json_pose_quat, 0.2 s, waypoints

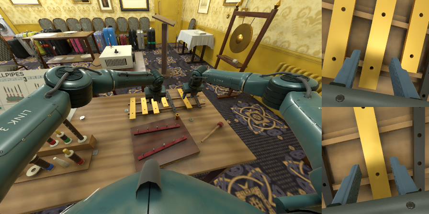R 657 -225 69, 34 3 -94, 13 -99 1, 45. L 620 -8 72, 34 4 -94, 12 -99 0, 45. Base. Camera 112 -6 503, 73 -6 -69, -8 -100 0
{"right": {"position": [0.657, -0.225, 0.069], "rotation": [0.004, -0.982, -0.063, -0.176], "gripper": 0.045}, "left": {"position": [0.620, -0.008, 0.072], "rotation": [0.009, -0.983, -0.061, -0.174], "gripper": 0.045}, "base": [0.000, 0.000, 0.000]}

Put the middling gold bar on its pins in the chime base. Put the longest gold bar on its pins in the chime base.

{"right": {"position": [0.663, -0.222, 0.058], "rotation": [0.004, -0.982, -0.061, -0.176]}, "left": {"position": [0.626, -0.008, 0.055]}}
